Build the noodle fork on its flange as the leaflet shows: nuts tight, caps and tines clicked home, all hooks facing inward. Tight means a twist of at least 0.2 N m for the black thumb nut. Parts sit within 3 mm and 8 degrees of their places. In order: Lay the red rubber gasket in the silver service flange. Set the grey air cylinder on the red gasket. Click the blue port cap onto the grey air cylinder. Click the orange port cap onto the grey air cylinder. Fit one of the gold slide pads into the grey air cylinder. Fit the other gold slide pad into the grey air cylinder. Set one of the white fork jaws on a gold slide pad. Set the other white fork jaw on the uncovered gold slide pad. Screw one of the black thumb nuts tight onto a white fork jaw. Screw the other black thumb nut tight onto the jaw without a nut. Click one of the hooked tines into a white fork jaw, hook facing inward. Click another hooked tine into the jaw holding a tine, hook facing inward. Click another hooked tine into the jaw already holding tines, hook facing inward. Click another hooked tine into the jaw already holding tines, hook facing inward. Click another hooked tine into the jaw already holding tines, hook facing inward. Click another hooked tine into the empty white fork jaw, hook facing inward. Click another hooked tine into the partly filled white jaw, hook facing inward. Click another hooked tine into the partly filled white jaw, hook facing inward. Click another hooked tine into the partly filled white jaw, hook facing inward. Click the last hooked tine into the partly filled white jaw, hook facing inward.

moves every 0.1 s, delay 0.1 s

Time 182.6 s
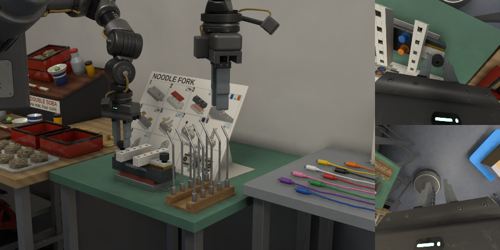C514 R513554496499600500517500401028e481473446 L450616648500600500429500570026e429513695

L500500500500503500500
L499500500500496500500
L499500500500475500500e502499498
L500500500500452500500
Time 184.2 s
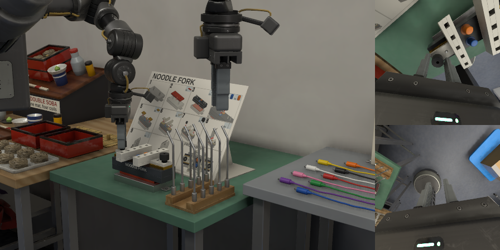C514 R513554496499600500517500401028e481473446 L450616648500600500525500403034e428517696

L500500500500437500500e500501500
L500500500500437500500
L500500500500437500500
L499501500500436500500
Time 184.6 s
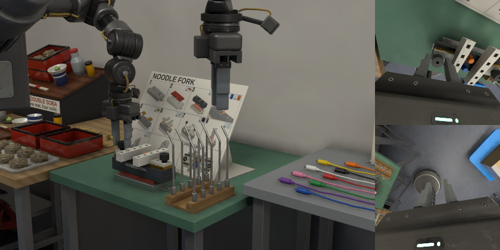C514 R513554496499600500517500402028e481473446 L450616648500600500591500458034e427519697

L500500500500437500500e500502500
L500499500500437501500
L500499500500437501500
L500500500500436500500
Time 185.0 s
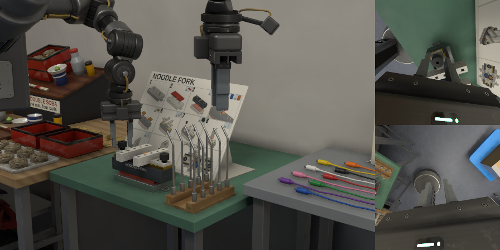C514 R513554496499600500517500402028e481473446 L450616648500600500590500544034e427520697

L500501500500436500500e499504500
L500500500500437500500
L500499500500437500500
L500500500500440500480e499503500
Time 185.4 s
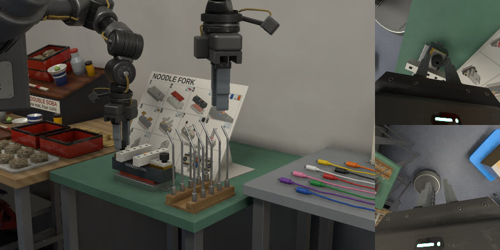C514 R513554496499600500517500402028e481473446 L450616648500600500522500597034e426522697

L500500500500460500500
L500500500
hold
L500500500500500500500
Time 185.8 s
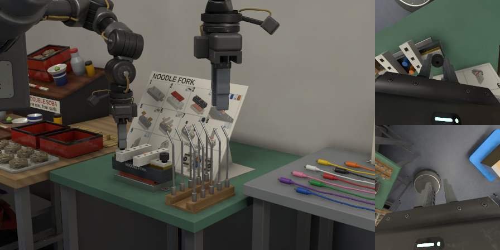C514 R513554496499600500517500401028e481473446 L450616648500600500476500597026e426522697

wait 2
L500500500500525500500
L500500500500550500500
L500500500500563500500e502495499
L500500500500563500500
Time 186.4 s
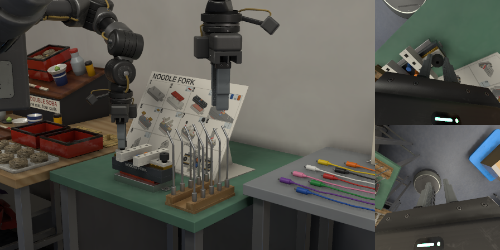C514 R513554496499600500517500402028e481473446 L450616648500600500520500598026e426521697

L500500500500563500500
L500500500500563500500
L500500500500564500500e502496499
L500500500500564500500
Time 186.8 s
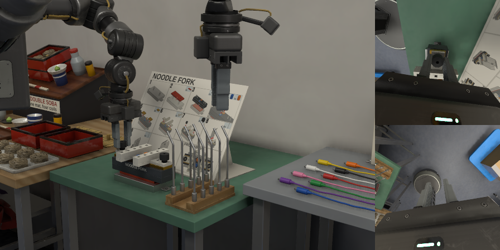C514 R513554496499600500517500401028e481473446 L450616648500600500588500547026e427520697

L500500500500564500500e502494499
L500500500500564500500
L500500500500563500500
L500500500500564500500e501496500
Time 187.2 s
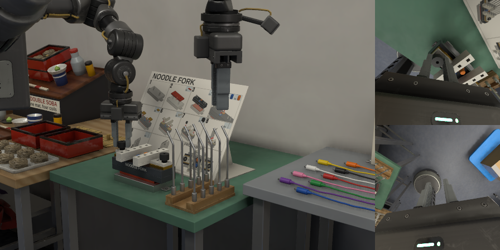C514 R513554496499600500517500402028e481473446 L450616648500600500592500460026e427519696

L500500500500563500500
L500500500500563500500
L500500500500563500500e501496500
L500500500500564500500
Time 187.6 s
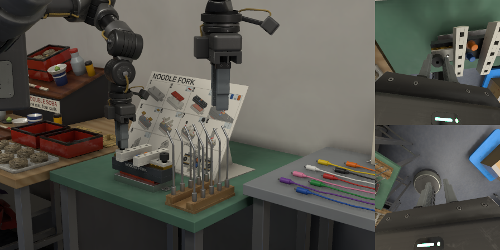C514 R513554496499600500517500401028e481473446 L450616648500600500527500404026e428517696

L500500500500563500500
L500500500500564500500e502495499
L500500500500564500500
L500500500500563500500
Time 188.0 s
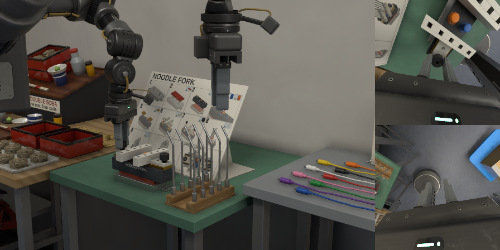C514 R513554496499600500517500402028e481473446 L450616648500600500442500418026e429515696

L500500500500563500500e502496499
L500500500500564500500
L500500500500564500500
L500500500500564500500e503495497
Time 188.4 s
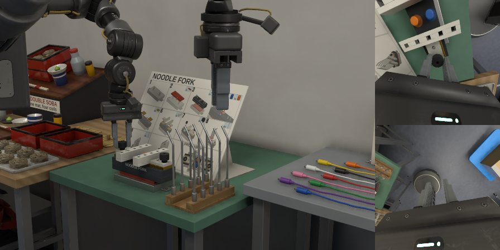C514 R513554496499600500517500401028e481473446 L450616648500600500400500494026e429514695

L500500500500563500500
L500500500500560500510
L500500500500539500508
hold
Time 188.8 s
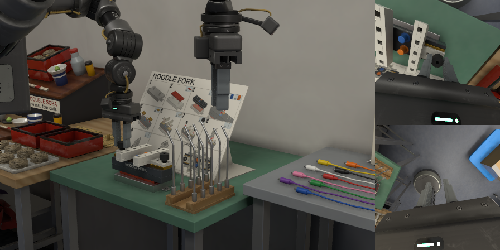C514 R513554496500600500517500402028e480474446 L450616648500600500429500570033e430513695

L499500500500503500500
L499500500500496500500
L500500500500475500500
L500500500500452500500e500501500
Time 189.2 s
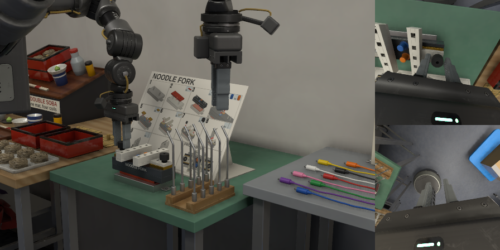C514 R513554496499600500517500402028e480474446 L450616648500600500430500571034e430513695

L500500500500439500500
L500500500500437500500
L500501500500437500500
L500500500500438500500e499503501
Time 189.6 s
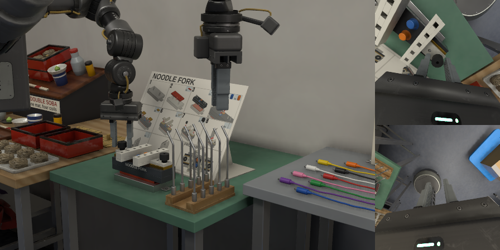C514 R513554496499600500517500401028e481473446 L450616648500600500400500495034e429515695

L500500500500437500500
L500499500500437500500
L499500500500437500500e498504502
L500500500500437500500
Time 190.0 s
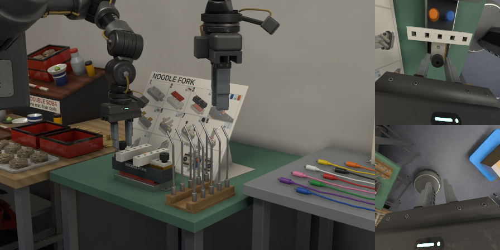C514 R513554496499600500517500401028e481473446 L450616648500600500441500419034e428516696

L500500500500437500500
L500500500500436500500e499503501
L500500501501437500500
L500500500501437500500
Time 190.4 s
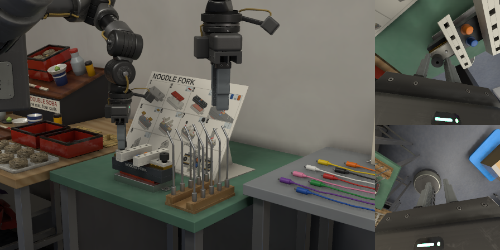C514 R513554496499600500517500402028e481474446 L450616648500600500525500403034e428518696

L500499499500437500500e500501500
L499500500500437500500
L500500501500436500500
L499501500500437500500
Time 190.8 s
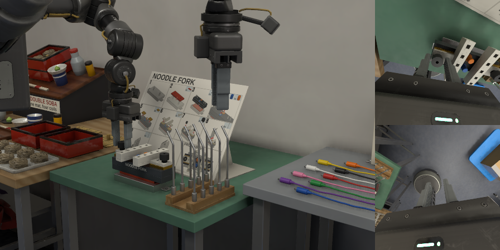C514 R513554496499600500517500401028e481473446 L450616648500600500591500459034e427519697

L500500500500436500500e499502501
L500500500500437500500
L501499500500437500500
L500500500500437500500
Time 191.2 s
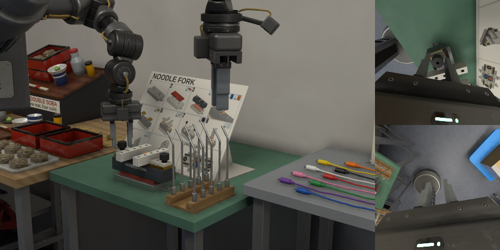C514 R513554496499600500517500401028e481473446 L450616648500600500589500545034e427520697

L499500500500437500500e499502501
L500500500500437500500
L500500500500437500500
L500500500500441500480
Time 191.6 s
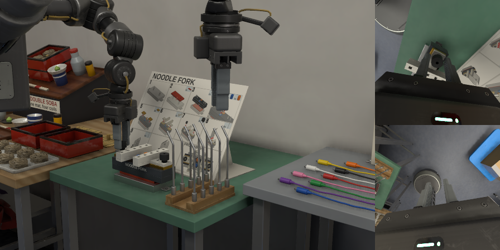C514 R513554496499600500517500402028e481473446 L450616648500600500521500598034e426522697

L500500500500461500500e500500500
L500500500500484500500
L500500500
hold
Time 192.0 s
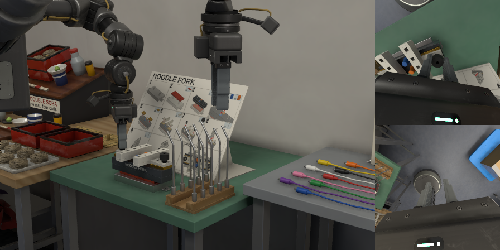C514 R513554496499600500517500402028e481473446 L450616648500600500476500597025e426522697

hold
L500500500500525500500
L500500500500550500500
L500500500500563500500
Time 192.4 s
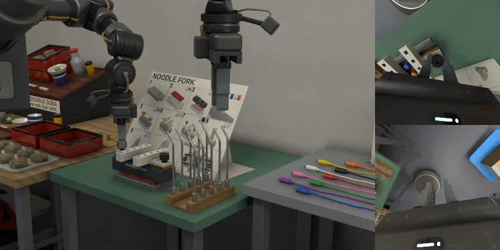C514 R513554496499600500517500402028e481473446 L450616648500600500508500600025e426522697

L500500500500563500500e502494499
L500500500500563500500
L500500500500564500500
L500500500500564500500
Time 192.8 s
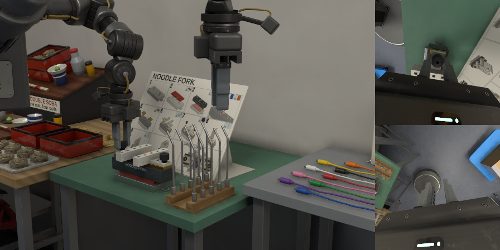C514 R513554496499600500517500401028e481473446 L450616648500600500583500556025e427520697

L500500500500564500500e502494499
L500500500500564500500
L500500500500563500500
L500500500500564500500
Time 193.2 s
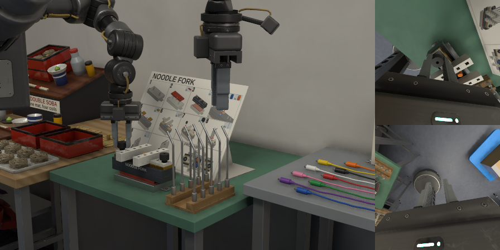C514 R513554496499600500517500401028e481473446 L450616648500600500596500471025e427519697

L500500500500563500500e502495499
L500500500500563500500
L500500500500564500500
L500500500500564500500
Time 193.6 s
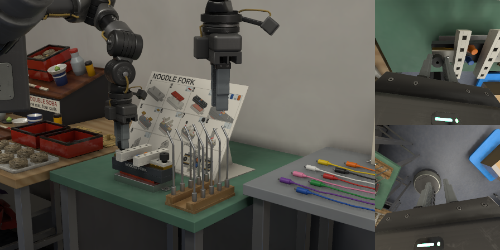C514 R513554496499600500517500402028e481473446 L450616648500600500538500408025e428518696

Re501500500 L500500500500564500500e503495498
L500500500500564500500
L500500500500563500500
L500500500500563500500e502496499
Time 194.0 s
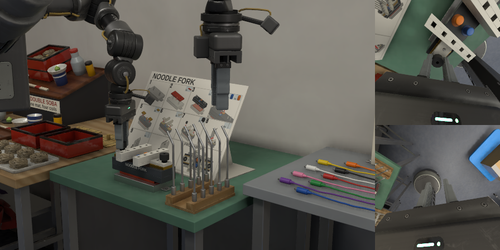C514 R513554496499600500517500402028e481473446 L450616648500600500452500412025e428516696

L500500500500564500500
L500500500500563500500
Re500500500 L500500500500564500500e502495499
L500500500500564500500
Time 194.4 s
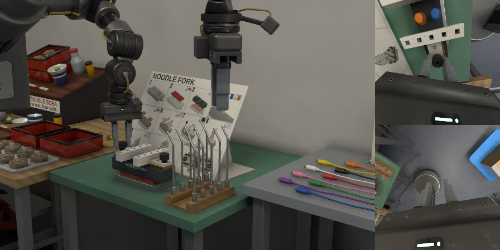C514 R513554496499600500517500401028e481473446 L450616648500600500402500482025e429515695

L500500500500564500500
L500500500500564500500e502497498
L500500500500560500510
L500500500500538500509
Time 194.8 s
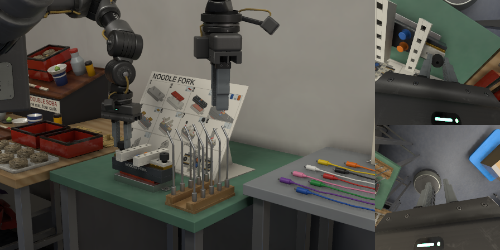C514 R513554496499600500517500402028e481474446 L450616648500600500423500564025e430513694

L500500500500516500500
hold
L499500500500496500500
L499500500500475500500e499499501
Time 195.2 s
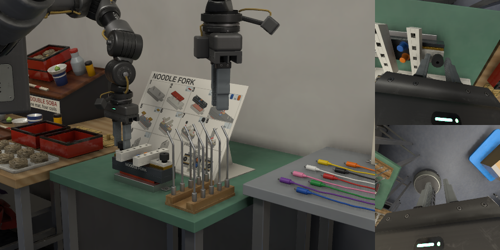C514 R513554496499600500517500402028e481474446 L450616648500600500432500574034e430513694

L500500500500452500500
L500500500500439500500
Re500501500 L500501500500437500500e498504502
L500500501500437500500
